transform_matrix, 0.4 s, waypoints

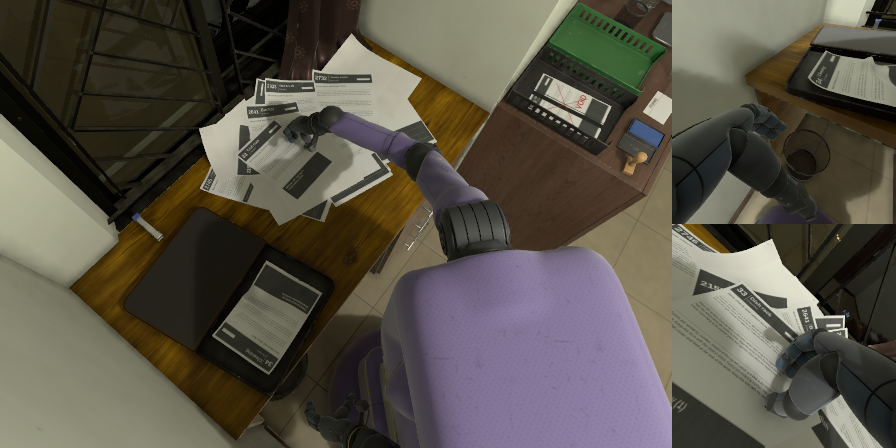R 314 -768 22, 1 0 -100, 71 -70 0, 32, tips 16 16 106, 26 64 106, 7 64 106. L 309 -21 21, -15 -57 -81, -96 -10 25, 83, tips 17 11 104, 26 -92 107, 7 -92 107. Camera 364 -20 1124, -10 -39 -92, -99 13 6
right matrix: 0.699 0.715 0.006 0.314 0.715 -0.700 0.003 -0.768 0.006 0.002 -1.000 0.022; gripper: 0.032; thumb: 0.016 0.016 0.106; index: 0.026 0.064 0.106; middle: 0.007 0.064 0.106
left matrix: 0.228 -0.962 -0.152 0.309 -0.814 -0.103 -0.572 -0.021 0.535 0.254 -0.806 0.021; gripper: 0.083; thumb: 0.017 0.011 0.104; index: 0.026 -0.092 0.107; middle: 0.007 -0.092 0.107

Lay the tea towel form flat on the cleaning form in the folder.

right matrix: 0.701 0.713 0.006 0.314 0.713 -0.701 0.009 -0.768 0.010 -0.002 -1.000 0.015; thumb: 0.016 0.017 0.106
left matrix: 0.227 -0.962 -0.150 0.309 -0.813 -0.102 -0.573 -0.020 0.536 0.252 -0.806 0.021
